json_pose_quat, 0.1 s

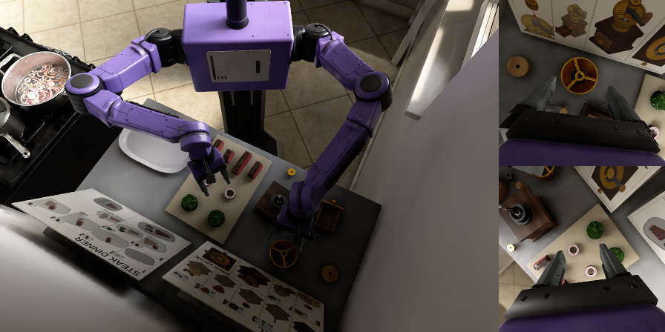R 503 -82 165, 30 17 -94, 50 -87 0, 64. L 669 129 99, 40 -18 -90, -40 -91 0, 94. Base. Camera 836 21 1074, -40 0 -92, 3 100 -1
{"right": {"position": [0.503, -0.082, 0.165], "rotation": [0.044, -0.952, -0.254, -0.167], "gripper": 0.064}, "left": {"position": [0.669, 0.129, 0.099], "rotation": [0.048, 0.954, -0.201, 0.218], "gripper": 0.094}, "base": [0.000, 0.000, 0.000]}

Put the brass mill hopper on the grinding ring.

{"left": {"position": [0.678, 0.128, 0.084], "rotation": [0.045, 0.954, -0.197, 0.221]}}
